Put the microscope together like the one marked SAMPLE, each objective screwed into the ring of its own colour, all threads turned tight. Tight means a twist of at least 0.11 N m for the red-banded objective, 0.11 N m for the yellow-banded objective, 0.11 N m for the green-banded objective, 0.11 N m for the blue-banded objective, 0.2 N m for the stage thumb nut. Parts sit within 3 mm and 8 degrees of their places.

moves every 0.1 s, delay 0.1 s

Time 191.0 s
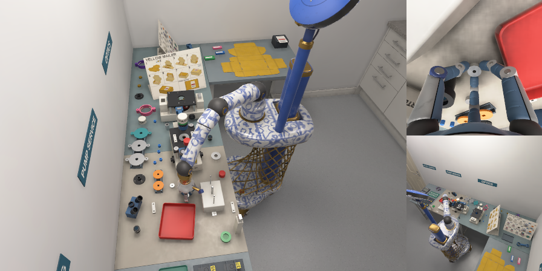C548 R478820423500600500414500449023t500481647i517510648m482511647e518714480

Rt500523487i471484479m528484481
Rt500522488
Rt500521488i472485480m527484482
hold
Rm526484482
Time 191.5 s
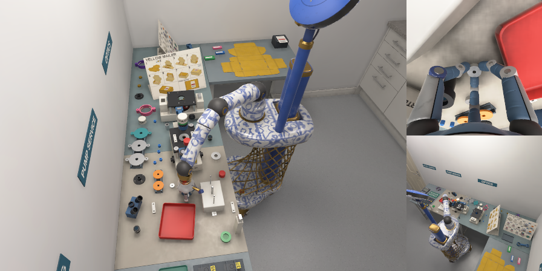C548 R478820423500600500414500449020t500483646i516508646m484510646e518714480

R500497501t500516492i478489486m519487488
R500488501t500514493i479490488m518488490
R500476501
R501461501t500515493m518488489
R500448502500498500500
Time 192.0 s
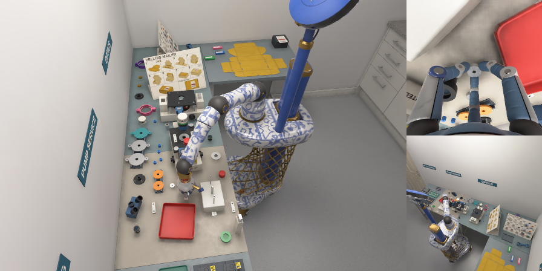C548 R478815423500600500414500449020t500483646i515509646m483510646e519711481

R500442505500495500500t500516492i478488486m521487487
R500439507500491500500t500518490i476487484m523486485
R501439510501488500500t500520489i473486482m526485483
R501440514501486500500t500521488i472485480m527484481
R500440518501485499500
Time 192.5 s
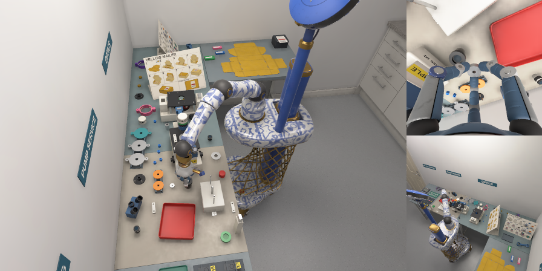C548 R479781427499600499423499437020t500483646i515509646m483510646e524688491

R500442522500484499500
R501445527500482500500
R502448533501481500500
R502453539501480499500
R502458544501479499500
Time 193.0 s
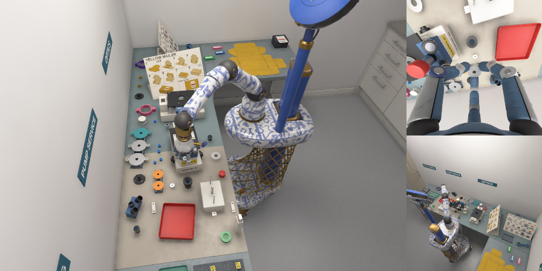C548 R480751442499600499447499415020t500483646i515509646m483510646e530672507

R502464549501479500500
R502469553501479500500
R502476557501478499500
R502483560501477499500
R503490561501477499500
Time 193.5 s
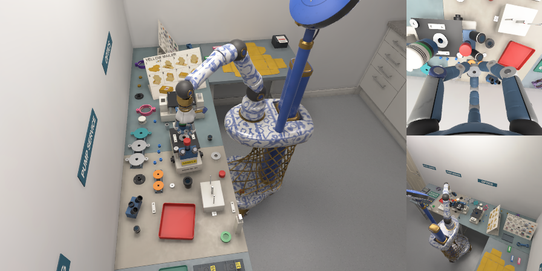C548 R481735470499600499484499401020t500483646i515509646m484510646e543660525

R503495562501477500500
R503500563501477500500
R503503563501477499500
R502506561501478499500
R502508562501479500500
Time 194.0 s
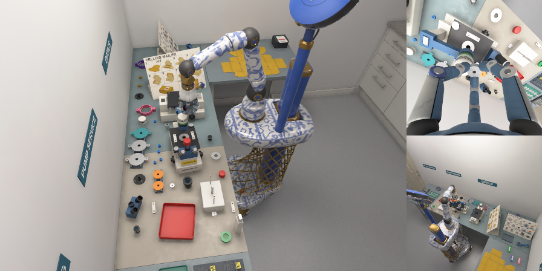C548 R482733499499600499522499402020t500483646i515509646m484510646e555655534

R503510562501479500500
R503512560501480500500
R502514560501481500500
R503517560501482500500
R503520559501483500500
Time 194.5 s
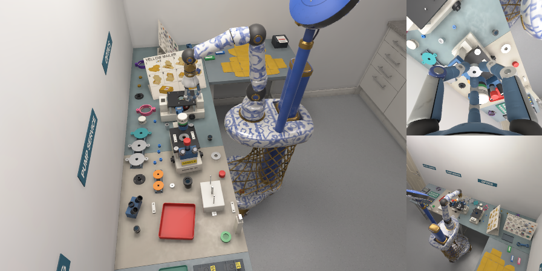C548 R484740536499600499560500420020t500483646i515509646m484510646e562653539

R502524556501484500500
R502530554501485500500
R502534549501487500500
R502541543501491500500
R501545536501494500500
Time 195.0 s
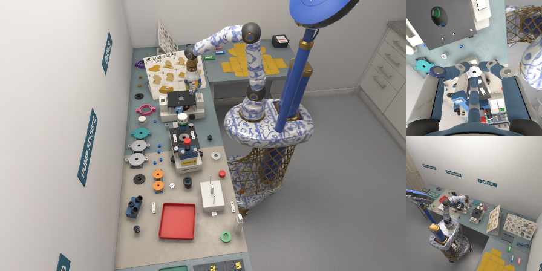C548 R485756565499600500579500439020t500483646i515509646m484510646e553656547

R500541523
R500533512501499501500
R500522505
R500514502
R500511501t500518490i475486483m524485484
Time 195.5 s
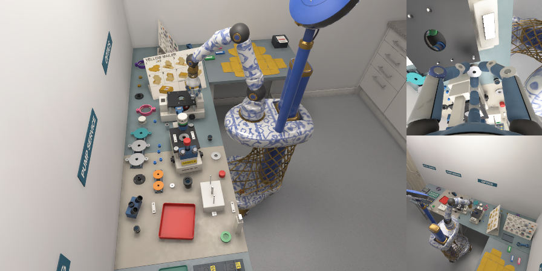C548 R485774575499600500581501442020t500483646i515509646m484510646e544660553

R500510500t500514494i480489488m519488489
R500506500
R500502500t500514493
hold
hold
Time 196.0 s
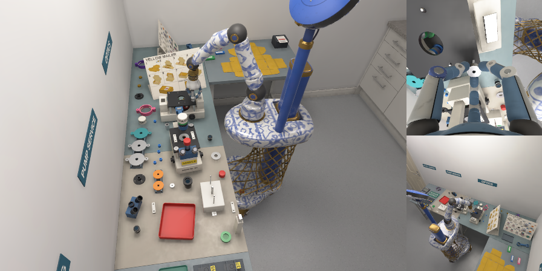C548 R485778575499600501581501442020t500482646i515508646m483509646e542660553

R499506500500500501500
R499511500501500501500
R500511500
R500509500
R501508500
